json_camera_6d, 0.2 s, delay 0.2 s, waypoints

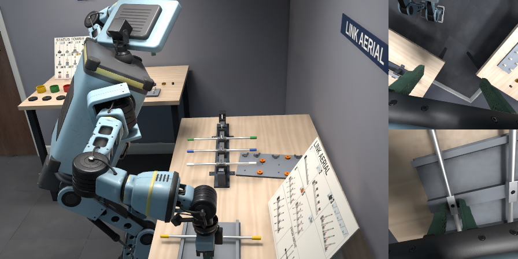R 40 375 1089, 7 89 46, 11 -46 88, 25. L -209 -387 1855, 7 89 46, -27 -43 86, 110. Base. Camera 1628, -7 -89 -46
{"right": {"position": [0.040, 0.375, 1.089], "rotation": [-0.992, 0.018, 0.128, 0.105, -0.464, 0.880], "gripper": 0.025}, "left": {"position": [-0.209, -0.387, 1.855], "rotation": [-0.961, 0.183, -0.206, -0.267, -0.426, 0.865], "gripper": 0.110}, "base": [0.000, 0.000, 0.000]}

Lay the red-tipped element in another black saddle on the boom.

{"right": {"position": [0.040, 0.375, 1.089], "rotation": [-0.992, 0.018, 0.128, 0.105, -0.464, 0.880], "gripper": 0.000}, "left": {"position": [-0.209, -0.387, 1.855], "rotation": [-0.961, 0.183, -0.206, -0.267, -0.426, 0.865], "gripper": 0.110}, "base": [0.000, 0.000, 0.000]}
